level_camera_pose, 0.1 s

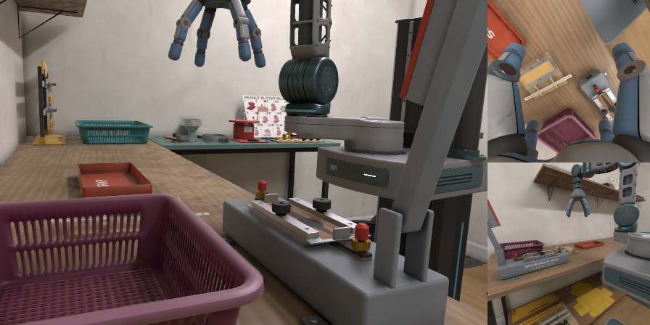R -49 -84 806, 0 100 0, 52 0 -86, 160, tips 0 -93 158, 93 0 158, 0 93 158, -93 0 158. Camera 230, 1 15 99, 100 -3 0
R488479451500600500552500414160t500500500i500500500m500500500r500500500

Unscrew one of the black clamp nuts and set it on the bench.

R491482446500600500523500403143t500512500i488500500m500488500r512500500
